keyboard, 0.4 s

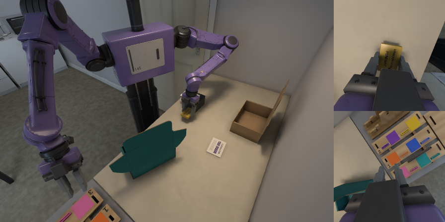R -303 484 190, 23 88 -42, -88 0 -47, 30. L 94 667 710, -12 98 -13, -75 -1 66, 55. Base. Camera 725, -4 68 74, 100 6 0

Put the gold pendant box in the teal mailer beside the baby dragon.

L> a27 r16 s29 e2 x4
